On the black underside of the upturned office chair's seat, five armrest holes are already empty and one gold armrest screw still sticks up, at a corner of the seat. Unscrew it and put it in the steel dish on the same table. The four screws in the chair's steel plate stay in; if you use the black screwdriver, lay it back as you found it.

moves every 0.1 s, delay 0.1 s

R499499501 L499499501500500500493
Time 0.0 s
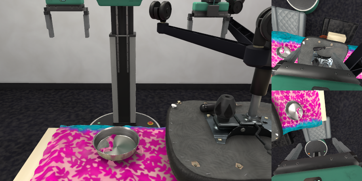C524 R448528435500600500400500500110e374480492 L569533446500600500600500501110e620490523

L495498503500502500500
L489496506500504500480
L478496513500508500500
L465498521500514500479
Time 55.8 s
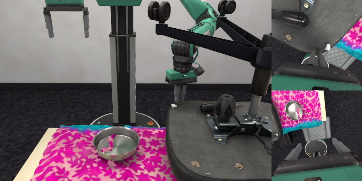C524 R447528435500600500400500500110e374480492 L549592441500600500408500462011e593525523

L500498501499446500500
L500498501499446500500
L500498501500446500500
L500498501500447500500
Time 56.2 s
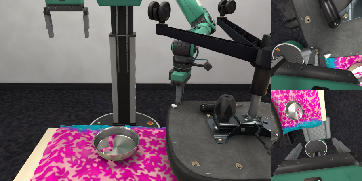C524 R447528435500600500400500500110e374480492 L549592441500600500465500406011e588531526

L500498501500447500500
L500498501500446500500
L500498501500446500500
L500498501500447500500e476513504
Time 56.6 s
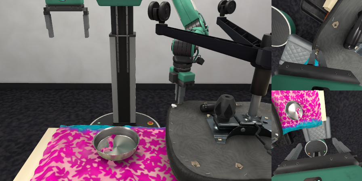C524 R447528435500600500400500500110e374480492 L549592441500600500544500410011e581537529

L500498502500447500500
L500497502500446500500
L500497501500446500500
L500497501500447500500
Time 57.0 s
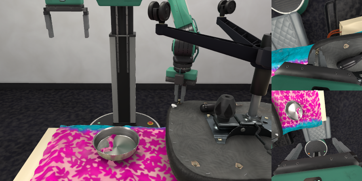C524 R447528435500600500400500500110e374480492 L549592441500600500592500462011e571543532

L500497501500446500500
L500497501500446500500
L500497501500446500500
L500497501499447500500
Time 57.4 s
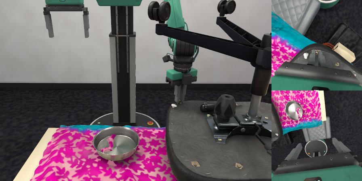C524 R447528435500600500400500500110e374480492 L549592441500600500587500550011e559546534

L500497501499447500500
L500497501500447500500
L500497501500447500500
L500496501499446500500
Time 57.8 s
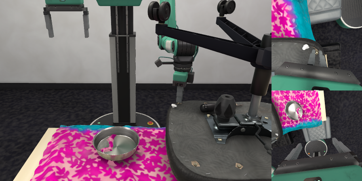C524 R447528435500600500400500500110e374480492 L549592441500600500523500597011e546548534

L500495500499446500500
L501495500500447500500
L501494500500451500500
L501494500499470499500e487495495
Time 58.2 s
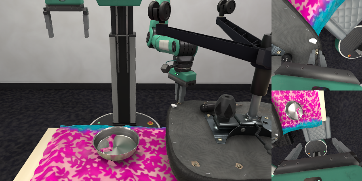C524 R447528435500600500400500500110e374480492 L549592441499600501445499584011e532547533

L501495500499489499500e499498497
hold
hold
L500496500499524500510
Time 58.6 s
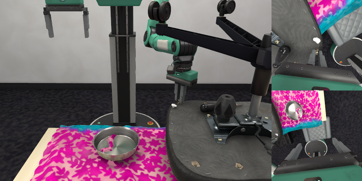C524 R447528435500600500400500500110e374480492 L549592441500600501430500572011e528546532

L500497500500547500500
L500500502501555500500
L501502502500555500500
L500502502500555501500
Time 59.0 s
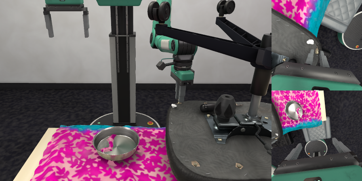C524 R447528435500600500400500500110e374480492 L549591441501600500489500599021e536547533

L500501502501555501500e534499499
L500499501501554500500
L500499501500554500500
L499500501500554501500
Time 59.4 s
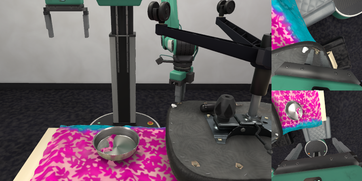C524 R447528435500600500400500500110e374480492 L549591441501600500566500575021e550548534

L500500502501554501500
L500499502500555500500
L500499501500555500500
L500499501500554500500
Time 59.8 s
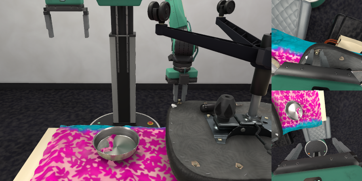C524 R447528435500600500400500500110e374480492 L549591441500600500600500501021e563545534

L500499501500554500500
L500499501501554500500
L500499501501554501500
L500499501500554501500
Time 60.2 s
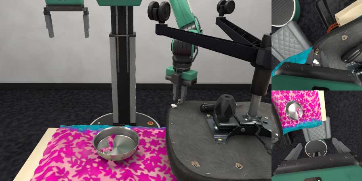C524 R447528435500600500400500500110e374480492 L549591441501600500576499435021e575540531

L500499501500555500500
L500498501500554500500
L500499501500555500500
L500499501500555500500
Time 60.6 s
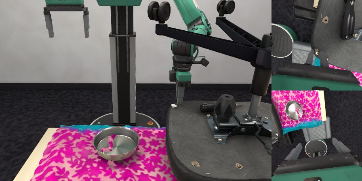C524 R447528435500600500400500500110e374480492 L549591441500600500494500400021e584534528

L500499501500555500500
L500499502501555501500
L500498501501554501500
L500499501500553500500
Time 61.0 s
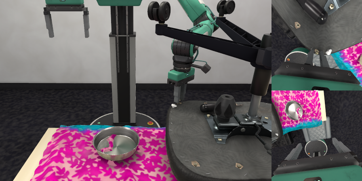C524 R447528435500600500400500500110e374480492 L549591441500600500428500430021e590528524

L499499501499549500487
L500498501500527500500
L500498501500500500500
L500498501500473500500
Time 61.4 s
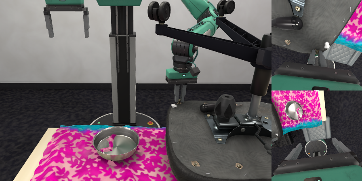C524 R447528435500600500400500500110e374480492 L549591441500600500401500486012e594523522

L500498501500455500496e488513505
L500498501499447500500
L500498501499446500500
L500498501500446500500
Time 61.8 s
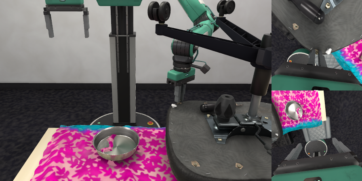C524 R447528435500600500400500500110e374480492 L549591441500600500430500428011e591528524

L501498501500446500500
L501498501500446500500
L501498501500446500500
L501498501500446500500
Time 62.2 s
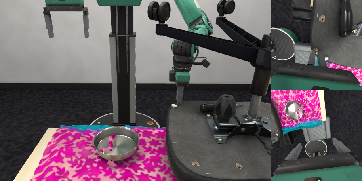C524 R447528435500600500400500500110e374480492 L549591441500600500505500400011e585534528

L501498501500447500500
L501497501500446499500
L501497502500446499500e474513504
L500497502500446500500
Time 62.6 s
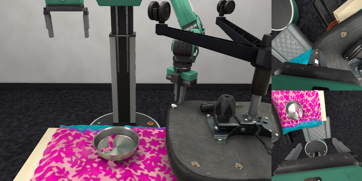C524 R447528435500600500400500500110e374480492 L549591441500600500569500428011e577539530

L500498502500447500500
L500497502500447500500
L500497502500447500500
L500497501500446500500
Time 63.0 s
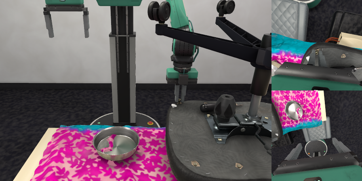C524 R447528435500600500400500500110e374480492 L549591441500600500600500501011e566545533

L500497501500447500500
L500497501500446500500
L500497501499446500500
L500497501499446500500
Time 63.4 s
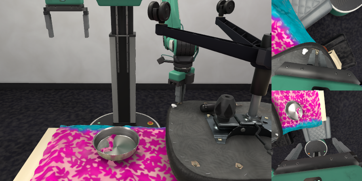C524 R447528435500600500400500500110e374480492 L549592441500600500560500580011e553547534

L500496501500447500500
L500496501500447500500
L500495501499447500500
L500494500499446500500e473494494
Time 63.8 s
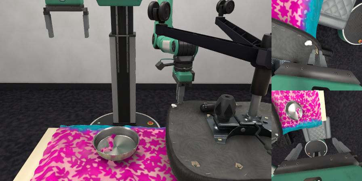C524 R447528435500600500400500500110e374480492 L549592441500600500482499598011e539548534

L500494500499451500500e477493492
L500495500499470500500
L500495500500489499500
hold
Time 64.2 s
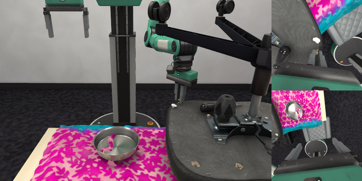C524 R447528435500600500400500500110e374480492 L549591441500600500431500573011e529546533

hold
L500496500499524501510
L500496500499547501500
L500500502500554500500
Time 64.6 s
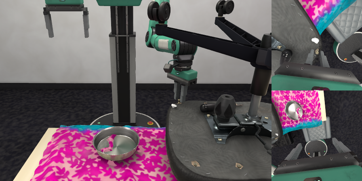C524 R447528435500600500400500500110e374480492 L549590441500600500450500586021e531546533

L501502502501555500500e534503501
L500502502501555500500
L500501502500554500500
L500500502500554501500
